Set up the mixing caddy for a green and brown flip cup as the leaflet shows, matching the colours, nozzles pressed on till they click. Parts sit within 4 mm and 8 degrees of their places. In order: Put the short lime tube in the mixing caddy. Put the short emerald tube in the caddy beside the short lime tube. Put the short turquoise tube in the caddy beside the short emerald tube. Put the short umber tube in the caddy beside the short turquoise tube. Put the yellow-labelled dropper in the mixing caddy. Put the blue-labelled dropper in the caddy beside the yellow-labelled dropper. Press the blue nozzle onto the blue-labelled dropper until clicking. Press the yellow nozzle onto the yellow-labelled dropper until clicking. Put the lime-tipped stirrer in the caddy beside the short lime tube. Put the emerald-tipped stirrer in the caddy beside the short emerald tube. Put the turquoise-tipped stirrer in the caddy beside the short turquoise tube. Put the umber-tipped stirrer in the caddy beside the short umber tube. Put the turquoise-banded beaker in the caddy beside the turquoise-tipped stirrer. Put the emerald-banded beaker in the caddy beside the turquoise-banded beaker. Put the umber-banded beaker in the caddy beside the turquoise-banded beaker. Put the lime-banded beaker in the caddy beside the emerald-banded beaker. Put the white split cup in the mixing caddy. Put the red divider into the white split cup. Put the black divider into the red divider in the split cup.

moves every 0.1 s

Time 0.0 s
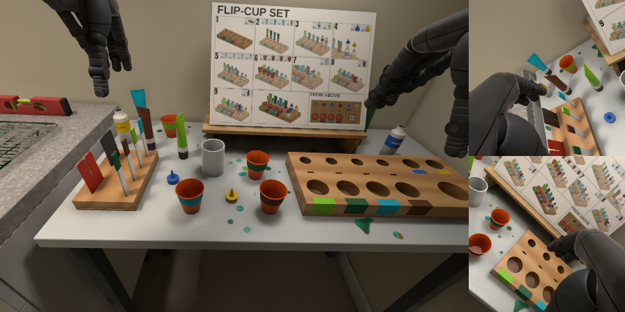C536 R554523308500600500483500598096t515488623i521606624m504606625r487607622l472604602e621518261 L458521329500600500517500402096t515512623i521394624m504394625r487393622l472396602e407507260 E489520

R499499499 L499499499
R499497498 L499497498
R499492497e498498504 L499492497e502500503
R500486496501500500500e498495506 L500485496501500500500e503498504
R500480496e498489505 L500479496e504493503
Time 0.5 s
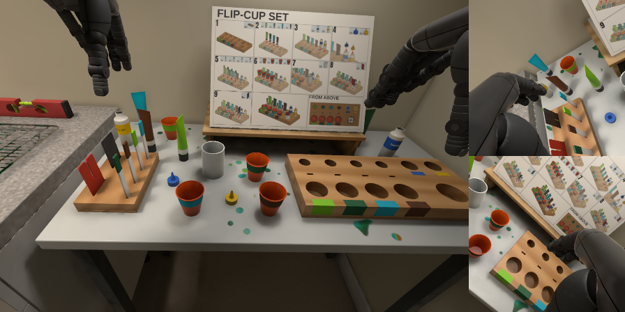C536 R554523309500600500483500599096t515488623i521606624m504606625r487607622l472604602e620519264 L458520330500600500518500402096t515512623i521394624m504394625r487393622l472396602e408509261 E489520

R500477497e498483502 L500476497501500500500e505487500
R499473497e496479501 L499473497e507483499
R499470498e494478503 L499470498e510482500
R499470499501500500500e495478501 L499471499e509481499
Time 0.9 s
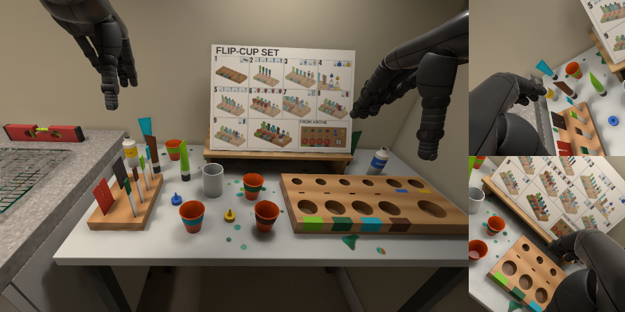C532 R553525316500600501482499598096t515488623i521606624m504606625r487607622l472604602e617524273 L456522337500600501518501402096t515512623i521394624m504394625r487393622l472396602e409515269 E489520

R499473500e497478499 L499474500e508480498
R499475499e498477498 L499475499e506480496
R499474499e498476498 L499475499e506479496
R499475499e498476497 L499476499e506479496
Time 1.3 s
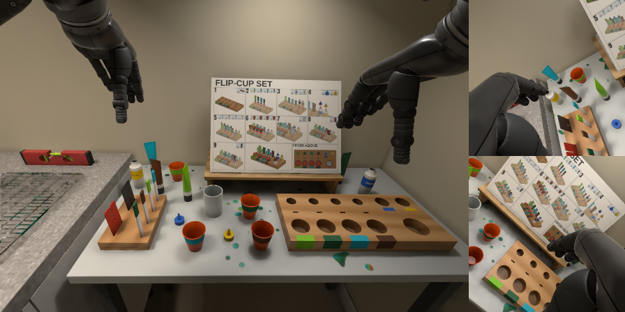C529 R551528323500600501482499598096t515488623i521606624m504606625r487607622l472604602e615528280 L455525344500600501518501402096t515512623i521394624m504394625r487393622l472396602e410520275 E489520

R499475499e498477497 L499476499e506479496
R498475499e497478499 L499475499e507480497
R498475499e496478499 L499475499e507479497
R499478500e497479499 L499478499e506481497
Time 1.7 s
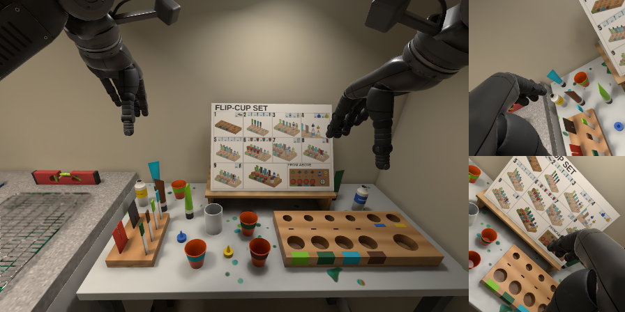C526 R550530330500600501482499598096t515488623i521606624m504606625r487607622l472604602e612531285 L453527351500600501518501402096t515512623i521394624m504394625r487393622l472396602e412524280 E489520

R499479499e498481498 L499480499e505482498
R499479499e498481499 L499480500e505483498
R499477499500500500500e497480500 L499478500e506481498
R499477500e497480500 L499477499e506481499
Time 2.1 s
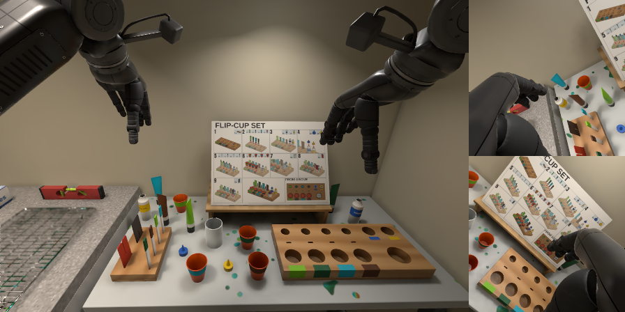C524 R549532335500600501482499598096t515488623i521606624m504606625r487607622l472604602e611533290 L452530356500600501518501402096t515512623i521394624m504394625r487393622l472396602e413526283 E489520

R499477499e497480500 L499477499e506481499
R499478499e497480500 L499478499e506481499
R499479499e497482501 L499479500e506483499
R499480500e497483502 L498481499e505484500
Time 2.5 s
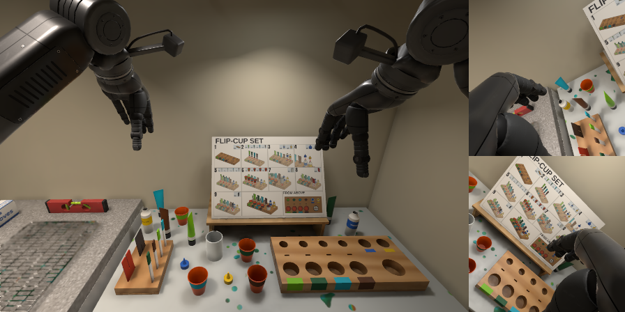C522 R548533339500600501482499598096t515488623i521606624m504606625r487607622l472604602e609535293 L452531360500600501518501402096t515512623i521394624m504394625r487393622l472396602e414529286 E489520

R499479500499500499500e497482502 L499480499e505484500
R499479499e496482502 L499480499500500500500e505483501
R498478499e496483503 L499479500e506483501
R498480499e497486503 L498480500e505485502
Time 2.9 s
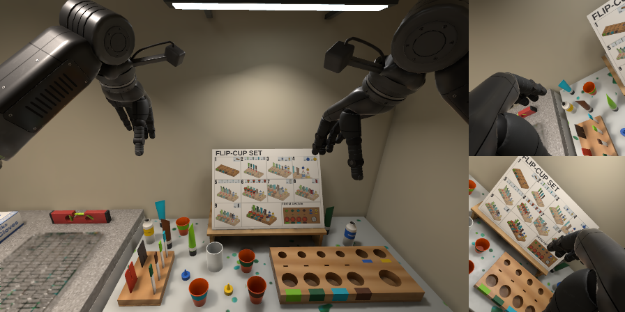C521 R548535342500600500482500598096t515488623i521606624m504606625r487607622l472604602e607538297 L451532363500600500518500402096t515512623i521394624m504394625r487393622l472396602e416531289 E489520

R499484499e498488503 L499485499e503489503
R499489499e498494503 L499489499e503494503
Re498499504 L499495499499500500500e504499503
R499498499 Le504502502
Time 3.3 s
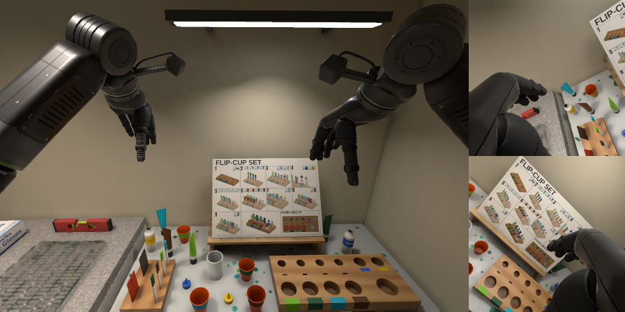C520 R547537344500600500482500598096t515488623i521606624m504606625r487607622l472604602e606541300 L451535364500600500518500402096t515512623i521394624m504394625r487393622l472396602e417535292 E489520

hold
hold
hold
hold
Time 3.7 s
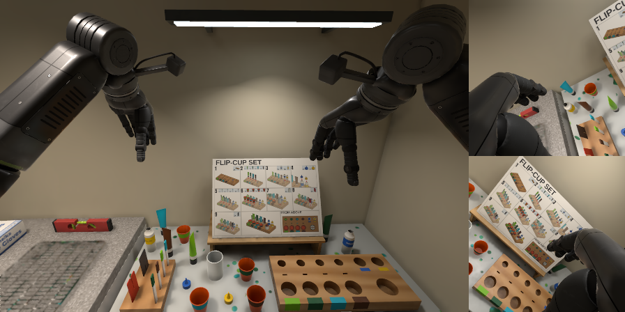C520 R547537344500600500482500598096t515488623i521606624m504606625r487607622l472604602e606542300 L451535364500600499518500402096t515512623i521394624m504394625r487393622l472396602e417535292 E489520

E499507
E494530
E487562
E480591
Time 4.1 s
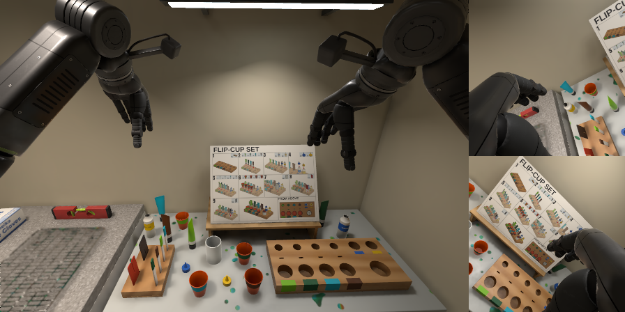C524 R546536344500600500481500598096t515488623i521606624m504606625r487607622l472604602e605540301 L449533364500600499519500402096t515512623i521394624m504394625r487393622l472396602e417534291 E489523

E478604
E480594
E486564
hold
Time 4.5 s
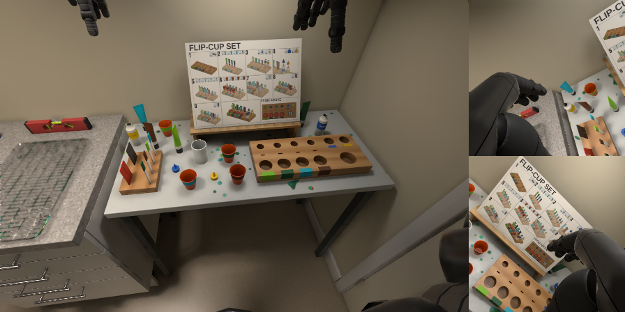C548 R535526353500600500472500596096t515488623i521606624m504606625r487607622l472604602e598530315 L437524364500600499528500404096t515512623i521394624m504394625r487393622l472396602e411524288 E484547

hold
hold
hold
hold
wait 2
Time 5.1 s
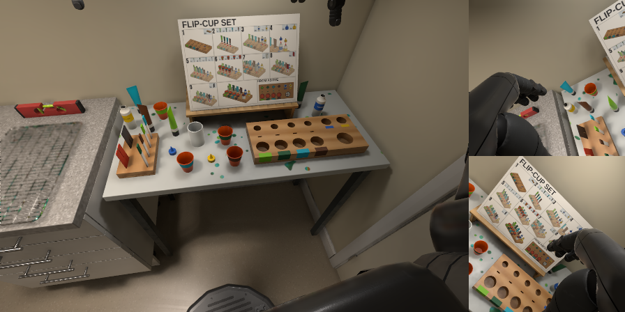C551 R534525354500600500471500596096t515488623i521606624m504606625r487607622l472604602e597530317 L435523364500600499529500404096t515512623i521394624m504394625r487393622l472396602e410523288 E483550

B505500506
B516500517
B529500532
B539501543
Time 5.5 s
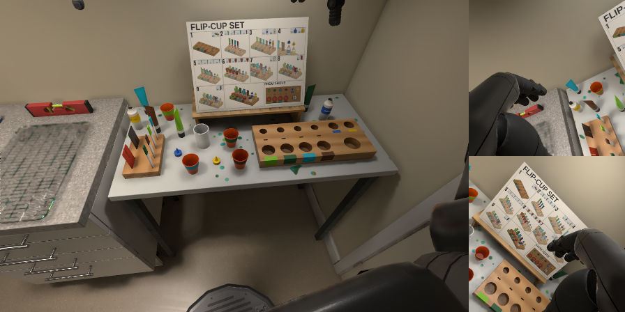C550 R534524354500600501471499596096t515488623i521606624m504606625r487607622l472604602e595530320 L435522364499600500529500404096t515512623i521394624m504394625r487393622l472396602e409523291 E483550

B547501552
B553502559
B555502561
B554502559
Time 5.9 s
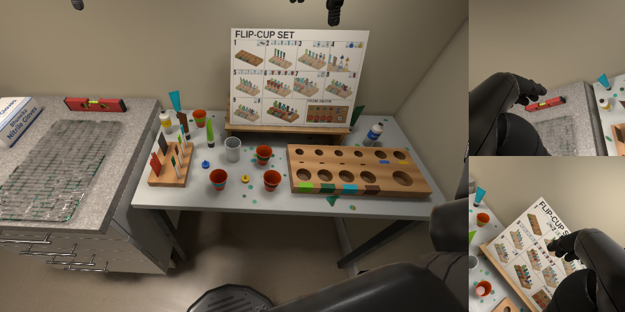C551 R533525354500600500471500596096t515488623i521606624m504606625r487607622l472604602e596529317 L435523364500600499529499404096t515512623i521394624m504394625r487393622l472396602e410523287 E483550

B548501554
B540501546
L502496493501500500500 B532501535
B520501521
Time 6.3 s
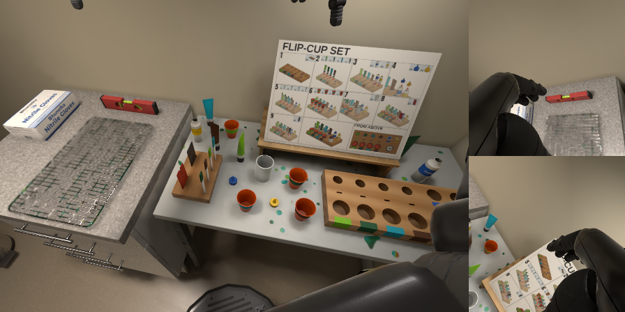C551 R534525353500600500471500596096t515488623i521606624m504606625r487607622l472604602e597529315 L436523363500600500529500404096t515512623i521394624m504394625r487393622l472396602e410523286 E483550

hold
hold
L501498496
hold
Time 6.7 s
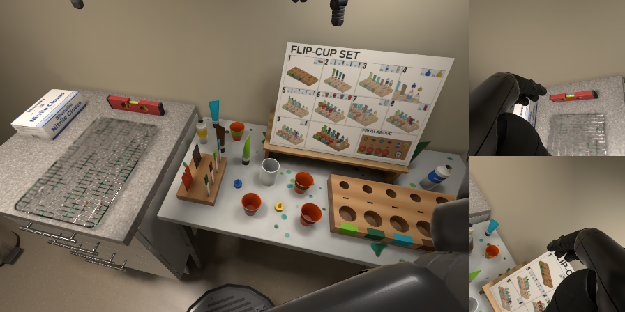C551 R534524353500600500471500596096t515488623i521606624m504606625r487607622l472604602e597529317 L436522363500600500529500404096t515512623i521394624m504394625r487393622l472396602e410523288 E483550

hold
hold
hold
hold
